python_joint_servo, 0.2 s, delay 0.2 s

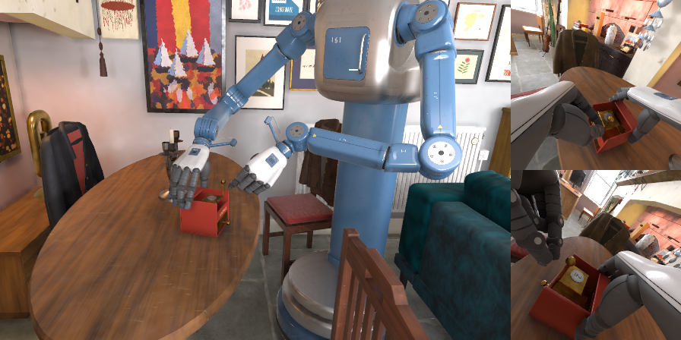R joints 19 45 -43 100 37 -38 12, 701 -227 104, 15 9 -98, 85 49 18, 129, tips 22 -7 178, 30 148 177, 6 139 178, -18 139 172, -39 135 152. L joints 25 23 -69 110 -11 -64 123, 610 -125 165, 25 -68 -69, -90 -42 10, 0, tips 21 -56 176, 24 -74 178, 9 -62 97, -14 -58 86, -30 -57 78. Torso joints 553. Camera 1367 705 583, -69 -66 -31, -70 71 3
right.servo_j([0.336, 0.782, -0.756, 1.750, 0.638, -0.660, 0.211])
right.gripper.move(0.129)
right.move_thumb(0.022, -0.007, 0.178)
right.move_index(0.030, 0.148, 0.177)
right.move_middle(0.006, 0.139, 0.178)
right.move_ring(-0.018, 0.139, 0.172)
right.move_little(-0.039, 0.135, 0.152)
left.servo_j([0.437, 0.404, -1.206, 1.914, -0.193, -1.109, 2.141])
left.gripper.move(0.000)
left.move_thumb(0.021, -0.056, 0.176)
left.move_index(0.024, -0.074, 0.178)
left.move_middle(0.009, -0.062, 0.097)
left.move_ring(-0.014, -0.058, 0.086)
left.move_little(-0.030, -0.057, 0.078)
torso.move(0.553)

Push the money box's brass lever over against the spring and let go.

right.servo_j([0.341, 0.779, -0.759, 1.746, 0.640, -0.666, 0.210])
right.gripper.move(0.113)
right.move_thumb(0.022, 0.015, 0.181)
right.move_index(0.029, 0.132, 0.181)
right.move_middle(0.006, 0.125, 0.178)
right.move_ring(-0.018, 0.137, 0.172)
right.move_little(-0.040, 0.138, 0.151)
left.servo_j([0.450, 0.392, -1.214, 1.894, -0.190, -1.107, 2.147])
left.move_thumb(0.022, -0.059, 0.176)
left.move_index(0.025, -0.071, 0.177)
